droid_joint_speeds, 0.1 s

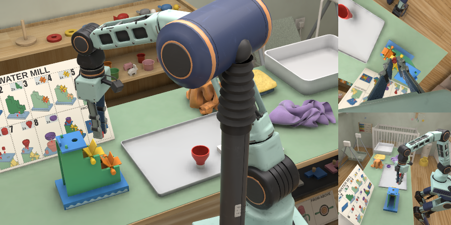R joints -25 23 20 87 -9 71 -9, 427 326 228, 1 0 -100, -82 57 -1, 16. Torso joints 274. Base. Camera -823 464 1070, 81 -22 -54, -29 -96 -3

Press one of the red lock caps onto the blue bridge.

[-0.52, 0.34, -0.09, -0.86, -0.12, 0.56, 1.00, 1.00, 0.000, 0.000, 0.000, 0.00]
